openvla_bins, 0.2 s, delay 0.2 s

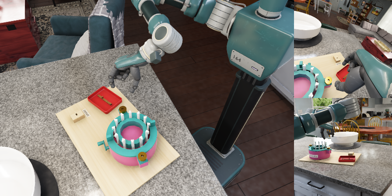R -84 -37 738, -21 81 55, -97 -25 0, 33, tips 14 14 124, 15 80 125, 7 44 74, -10 41 66, -21 39 60. Base. Camera 721, -1 -66 -75

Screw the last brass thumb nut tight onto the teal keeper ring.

129 119 124 120 117 135 87 128 128 128 128 128 128 128 128 128 128 128 128 128 128 128 128 128 128
